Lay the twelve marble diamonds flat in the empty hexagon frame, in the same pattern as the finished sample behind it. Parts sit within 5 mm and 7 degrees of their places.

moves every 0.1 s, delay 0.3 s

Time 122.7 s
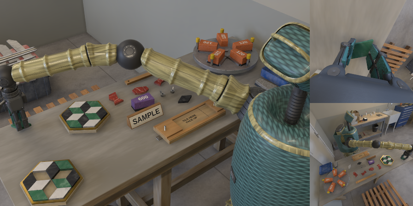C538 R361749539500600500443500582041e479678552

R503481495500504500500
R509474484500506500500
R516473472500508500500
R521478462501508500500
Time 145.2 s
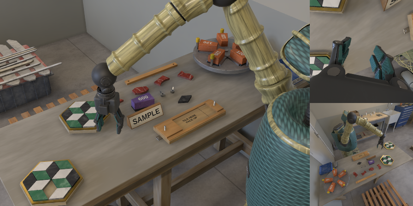C538 R459729509500600500598500479065e556605530

B500500466
R501499502 B500500451
R502499503 B500500441
B500500436
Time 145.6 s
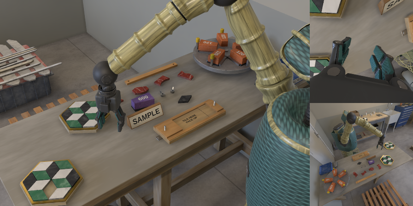C538 R460729514500600501597500476065e558605531

B500500437
B500500444
B500500456
B500500472
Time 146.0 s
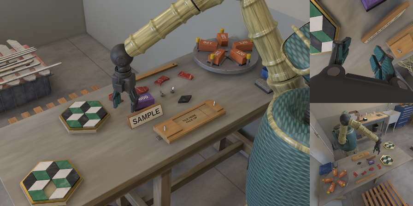C538 R474729546500600500591500459065e572605543

R499500498 B500500488
R498500497500499500500
hold
R500500500
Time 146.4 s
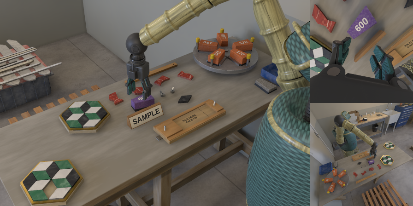C538 R486729563500600500586500449065e584605551

hold
hold
R501500500
R508502503500499500500
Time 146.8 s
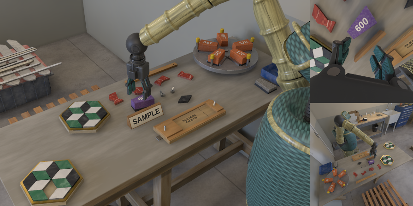C538 R485729563500600500586500449065e585605551

R516505507500498500500
R527507512500496500500
R535507517500495500500
R541507519500496500500e530493517
R544505520500496500500e533493518
